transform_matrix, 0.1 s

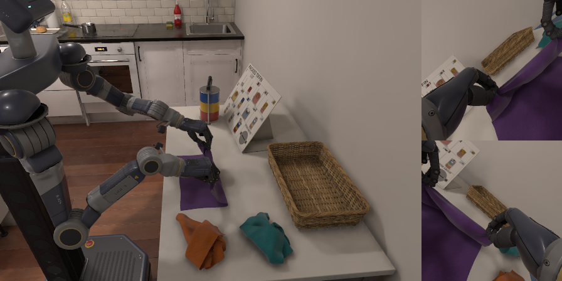R 558 -131 945, 41 10 -90, 88 20 43, 0, tips 16 48 121, 23 54 124, 6 55 124, -10 43 56, -22 42 51. L 560 89 936, 42 -10 -90, -88 20 -43, 0, tips 21 -54 119, 26 -59 127, 7 -48 122, -10 -43 56, -22 -42 51. Base. Camera 499 -874 1604, 7 83 -55, 100 -8 0
right matrix: -0.225 0.882 0.415 0.558 0.974 0.204 0.095 -0.131 -0.001 0.426 -0.905 0.945; gripper: 0.000; thumb: 0.016 0.048 0.121; index: 0.023 0.054 0.124; middle: 0.006 0.055 0.124; ring: -0.010 0.043 0.056; little: -0.022 0.042 0.051
left matrix: -0.223 -0.881 0.416 0.560 -0.975 0.200 -0.099 0.089 0.004 -0.428 -0.904 0.936; gripper: 0.000; thumb: 0.021 -0.054 0.119; index: 0.026 -0.059 0.127; middle: 0.007 -0.048 0.122; ring: -0.010 -0.043 0.056; little: -0.022 -0.042 0.051
base: 0.000 0.000 0.000

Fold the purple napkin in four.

right matrix: -0.225 0.866 0.445 0.543 0.974 0.200 0.104 -0.132 0.001 0.457 -0.889 0.938; thumb: 0.017 0.058 0.117; index: 0.022 0.049 0.122; middle: 0.006 0.050 0.121; little: -0.021 0.042 0.051
left matrix: -0.224 -0.866 0.446 0.546 -0.975 0.201 -0.100 0.088 -0.003 -0.457 -0.889 0.929; thumb: 0.019 -0.072 0.108; index: 0.019 -0.037 0.117; middle: 0.005 -0.040 0.117; little: -0.021 -0.042 0.051
